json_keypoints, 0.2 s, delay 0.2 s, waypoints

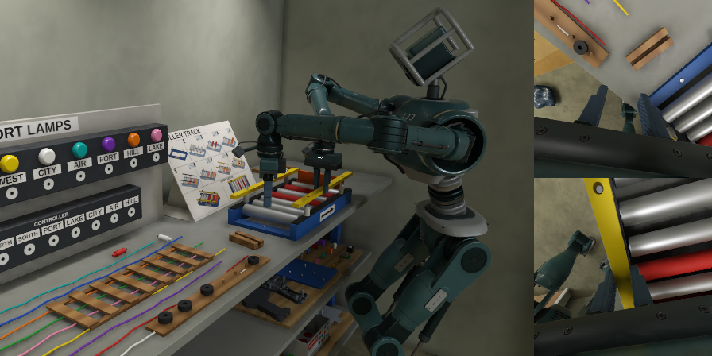R 365 18 936, 0 -1 -100, 83 -56 0, 21. L 555 245 972, 0 0 -100, -8 -100 0, 44. Base. Camera 651 1446 1365, -7 -96 -27, -100 7 4
{"right": {"points": [365.0, 18.6, 1055.8, 347.7, 29.4, 935.7, 381.8, 6.3, 935.8]}, "left": {"points": [554.9, 245.5, 1091.6, 552.0, 213.1, 971.7, 557.3, 277.2, 971.6]}, "base": [0.0, 0.0, 0.000]}

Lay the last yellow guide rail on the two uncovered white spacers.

{"right": {"points": [363.2, 17.4, 1044.6, 351.2, 25.7, 924.6, 375.3, 9.3, 924.6]}, "left": {"points": [554.1, 245.1, 1091.7, 551.8, 213.1, 971.7, 557.4, 277.2, 971.7]}}
